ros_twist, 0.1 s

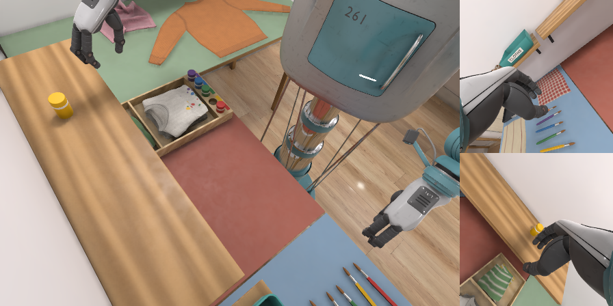R 448 -446 426, 0 0 -100, 99 -11 0, 47, tips 15 16 124, 21 78 125, 4 78 125. L 402 216 334, 8 -1 -100, -98 17 -8, 28, tips 15 -25 124, 21 -68 125, 4 -69 125. Base. Camera 740 12 866, -48 -21 -85, -55 83 11

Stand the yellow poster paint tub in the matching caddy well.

right_twist: {linear: {x: 0.185, y: -0.018, z: 0.019}, angular: {x: 0.03, y: 0.00, z: -0.09}}
right_gripper: {position: 0.047}
right_thumb: {thumb_x: 0.000, thumb_y: 0.000, thumb_z: 0.000}
right_index: {index_x: 0.000, index_y: 0.000, index_z: 0.000}
right_middle: {middle_x: 0.000, middle_y: 0.000, middle_z: 0.000}
left_twist: {linear: {x: 0.000, y: 0.000, z: 0.000}, angular: {x: 0.00, y: 0.00, z: 0.00}}
left_gripper: {position: 0.028}
left_thumb: {thumb_x: 0.000, thumb_y: 0.000, thumb_z: 0.000}
left_index: {index_x: 0.000, index_y: 0.000, index_z: 0.000}
left_middle: {middle_x: 0.000, middle_y: 0.000, middle_z: 0.000}
cmd_vel: {linear: {x: 0.000, y: 0.000}, angular: {z: 0.00}}
